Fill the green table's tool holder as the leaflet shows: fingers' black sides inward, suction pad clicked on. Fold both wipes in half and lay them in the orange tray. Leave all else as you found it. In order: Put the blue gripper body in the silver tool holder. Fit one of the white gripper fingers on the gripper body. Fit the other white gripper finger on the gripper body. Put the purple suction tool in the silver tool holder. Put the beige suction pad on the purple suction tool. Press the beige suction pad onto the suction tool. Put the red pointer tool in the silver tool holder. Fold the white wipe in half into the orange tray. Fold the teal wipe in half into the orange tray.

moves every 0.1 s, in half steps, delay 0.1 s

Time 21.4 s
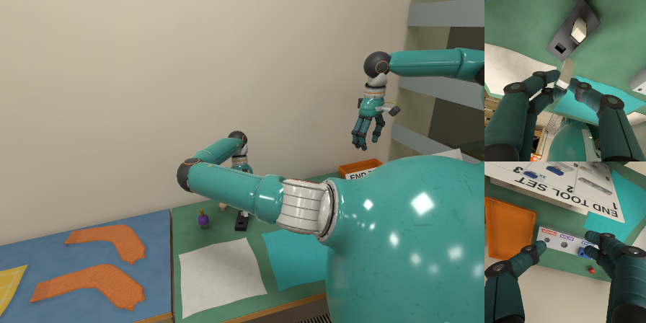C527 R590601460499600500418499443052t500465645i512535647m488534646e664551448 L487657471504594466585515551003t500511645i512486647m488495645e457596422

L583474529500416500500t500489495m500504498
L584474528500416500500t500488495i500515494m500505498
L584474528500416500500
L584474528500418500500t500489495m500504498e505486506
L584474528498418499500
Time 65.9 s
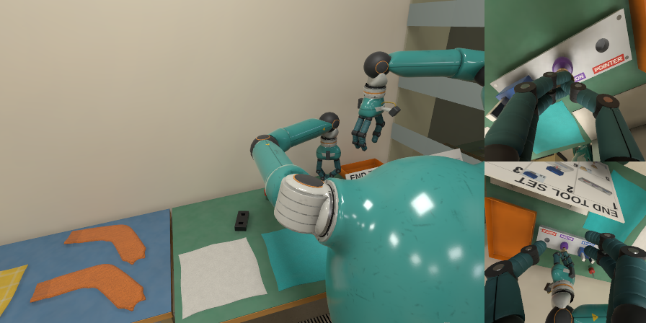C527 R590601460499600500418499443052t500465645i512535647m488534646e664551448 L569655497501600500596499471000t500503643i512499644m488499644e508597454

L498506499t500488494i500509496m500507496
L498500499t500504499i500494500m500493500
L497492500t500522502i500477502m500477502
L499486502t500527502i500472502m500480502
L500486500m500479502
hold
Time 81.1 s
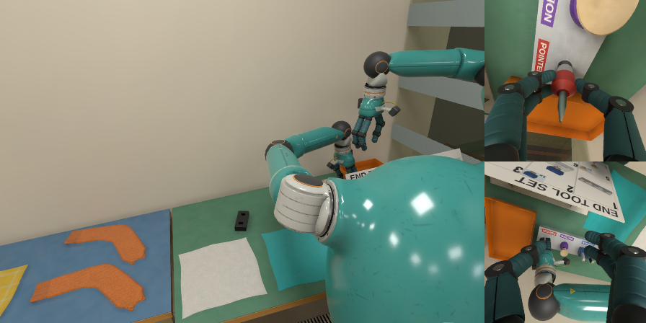C527 R590601460499600500418499443052t500465645i512535647m488534646e664551448 L589664502516598507452501588024t500521645i512480647m488478647e519603454

L498508499
L500508500
L500510500
L500514500
L500516500
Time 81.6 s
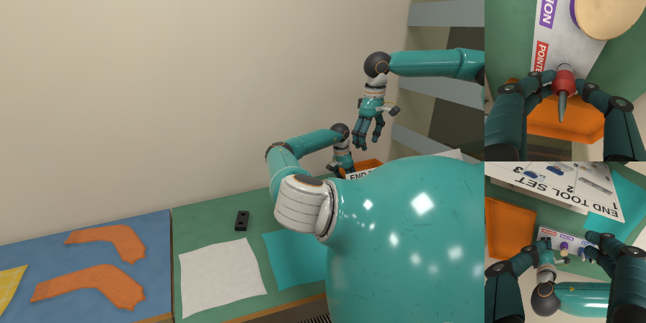C527 R590601460499600500418499443052t500465645i512535647m488534646e664551448 L588666502517598506452503588024t500521645i512480647m488478647e519604454

L500518500
L500518500
L500518500
L500516500
L500510500
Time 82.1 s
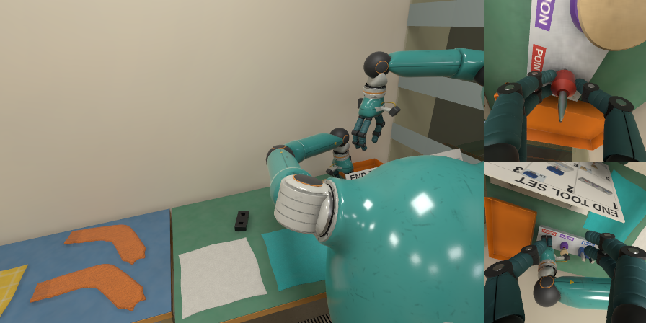C527 R590601460499600500418499443052t500465645i512535647m488534646e664551448 L589671502517598506452503588024t500521645i512480647m488478647e520607454

Lm500518493
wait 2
Lt500489496i500509497m500509497
Lt500501500i500501500m500500501
Lt500502500i500499500m500499500
Lt500502500i500497500m500498500
Lt500503500i500496500m500497500
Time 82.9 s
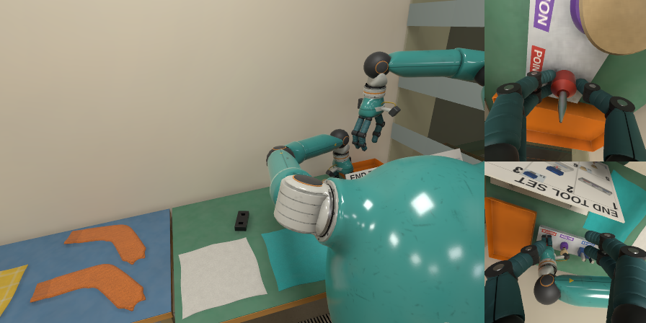C527 R590601460499600500418499443052t500465645i512535647m488534646e664551448 L589672502517598506452503588028t500523645i512479647m488477647e520607454

Lt500507500i500491500m500492500
L500500500t500510500i500490500m500490500
Lm500494500
Lt500504500
Li500499500
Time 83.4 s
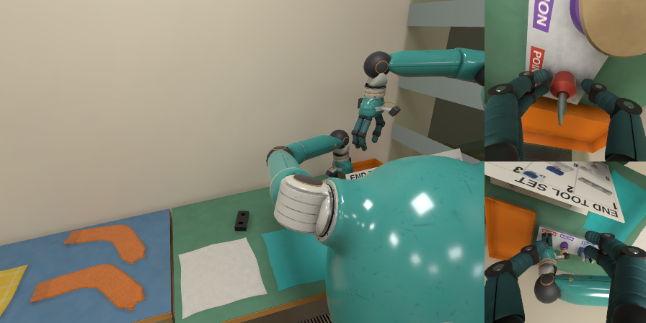C527 R590601460499600500418499443052t500465645i512535647m488534646e664551448 L588672502517598506452503588047t500532645i512469647m488468647e520607454

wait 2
L500490500
L500472500
L500448500
L500432500
L490422493497506500500
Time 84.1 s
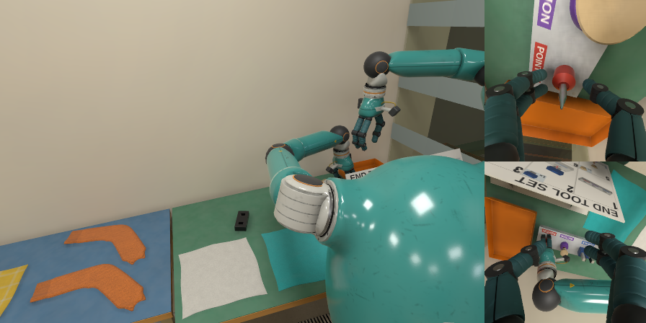C527 R590601460499600500418499443052t500465645i512535647m488534646e664551448 L589666502517598506452502588049t500533645i512467647m488468647e519604454

L470420480499516502500
L448434466500526500500
L426456452500536500500
L420474450500540500500
L431482456498536499500
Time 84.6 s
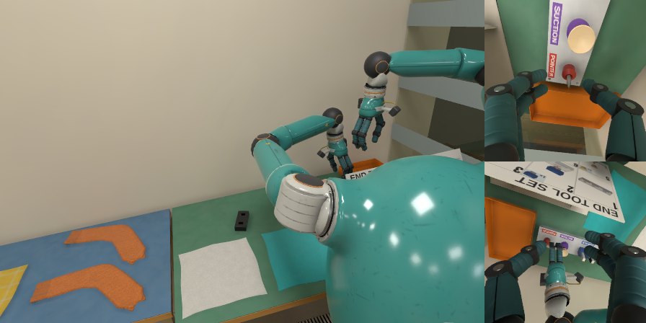C527 R590601460499600500418499443052t500465645i512535647m488534646e664551448 L578648495517598503469502595049t500533645i512467647m488468647e506596453

L445486464498530499500
L454488468499524502500
L467492478499516502500
L483496490
hold
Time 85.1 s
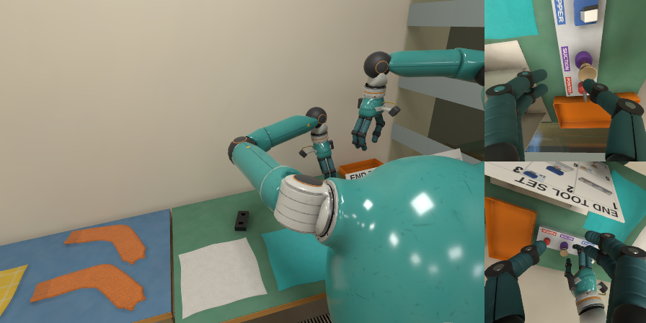C527 R590601460499600500418499443052t500465645i512535647m488534646e664551448 L564644486518598499494502600049t500533645i512467647m488468647e490594449

hold
L502502501500502500500
hold
hold
B499502502
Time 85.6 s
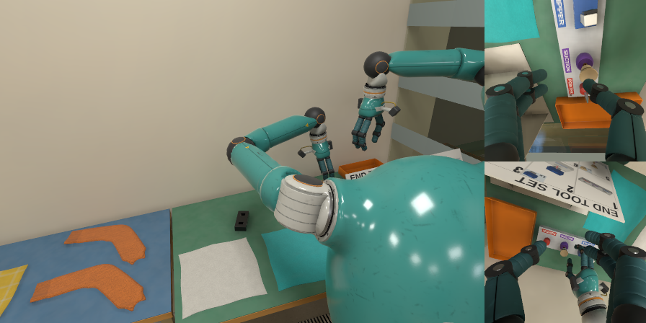C527 R590601460499600500418499443052t500465645i512535647m488534646e664551448 L563644485518598498495503600049t500533645i512467647m488468647e490594448

B495507508
B489515515
L495498496 B483523522
B479528528
B477530531
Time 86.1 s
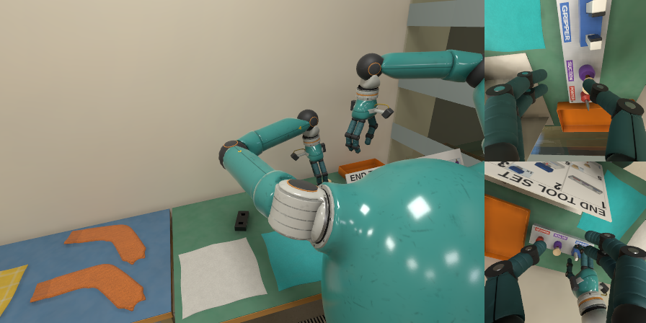C527 R582601456499600500420499440052t500465645i512535647m488534646e656551447 L554645480517598499491503600049t500533645i512467647m488468647e481594440

B478530531
B479529528
B482525525
B487518519
B492510511
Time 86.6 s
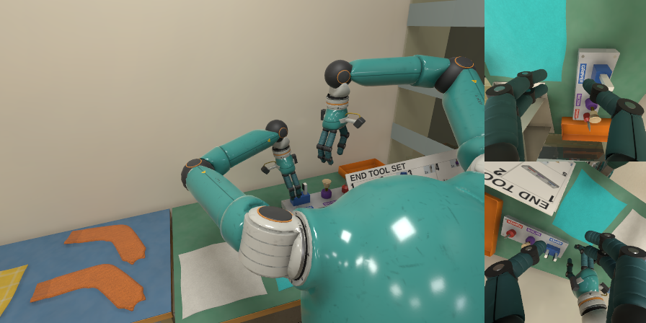C527 R557601442499600500427499432052t500465645i512535647m488534646e632551442 L526644463518598501480503598049t500533645i512467647m488468647e459594416

hold
hold
hold
hold
hold
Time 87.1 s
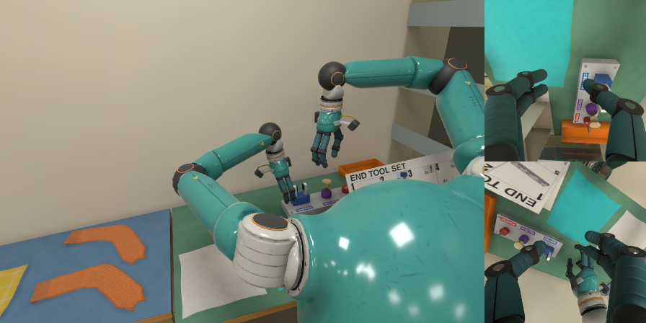C527 R553601440499600500428499430052t500465645i512535647m488534646e628551441 L523645460518598501479503598049t500533645i512467647m488468647e456594411

hold
hold
hold
hold
R485512495500514500500t500497500i500503500m500503500 L480502500t500502500i500498500m500498500
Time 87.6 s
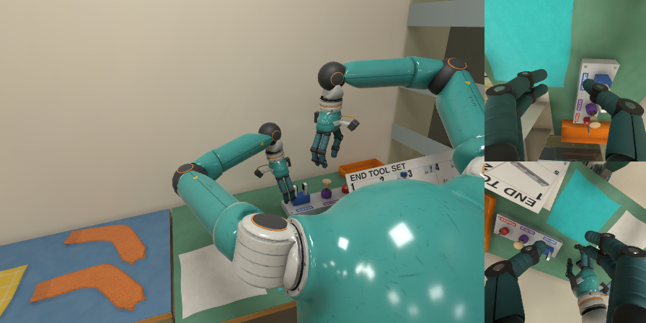C527 R553601439499600500428499430052t500465645i512535647m488534646e628551441 L522645460518598501479503598049t500533645i512467647m488468647e456594411

R468528492500528500500t500493500i500506500m500507500 L458506502500500503500t500509500i500492500m500491500
R449542488500540500500i500506500m500506500 L433510503
R438552485500552500500 L418512504500500503500
R424562481500564500500e424502504 L401514504500500503500
R414572480499574501500e411504500 L388516502500500506500
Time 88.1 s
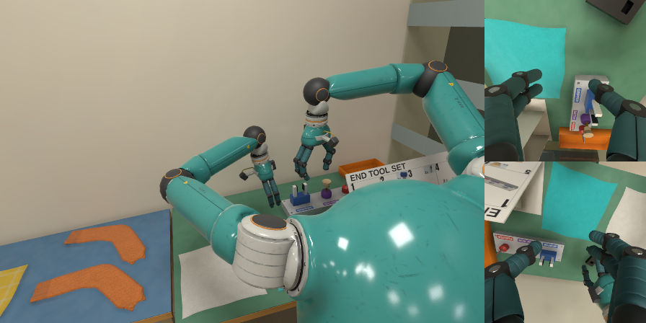C527 R543609437500600500411500453064t500459645i512540647m488540646e618552442 L509646460516599501479502598064t500541645i512461647m488460647e449595406

R410576478499578501500 L381518498500500506500
R409576477501580501500 L380518490500500506500i500499500
R409578477501580501500 L383522476500498506500
R409576477500580503500e400526480 L388520464501498507500
R409576477499580501500e399532472 L395520445500500508500
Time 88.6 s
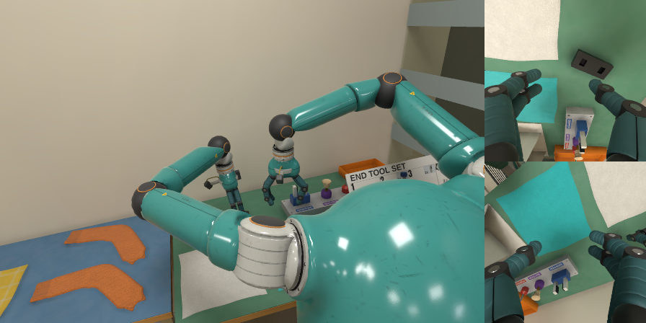C527 R517632431500600500405500530065t500458645i512541646m488541646e592556441 L475652457511599501478501597066t500542645i512459647m488459647e436595392

R409576477499580501500e402538467 L404520432498500507500
R409576477501580501500e403546460 L417520416500500506500
R409578477501580501500e405554453 L426520405500500506500
R416572478500572503500e415558452 L436518398498500507500
R427564482500564503500e429558452 L443518397498500507500
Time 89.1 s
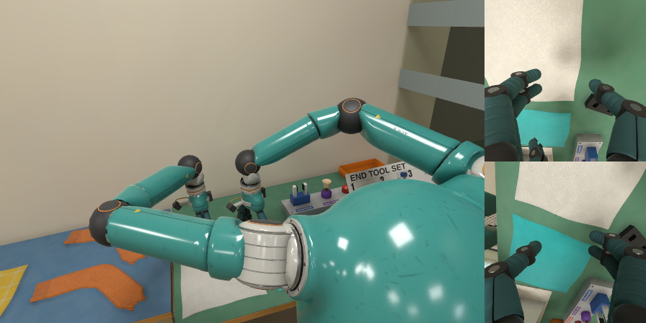C527 R493652424501600500450500586065t500458645i512541646m488541646e565567431 L452657435504600501478500598066t500542645i512459647m488459647e423590369

R448554489500546503500 L450516404
R469546494501528501500 L454516414498500504500
R486540497501514501500 L466522436
R496532498 L478528460
R500518503 L489532480
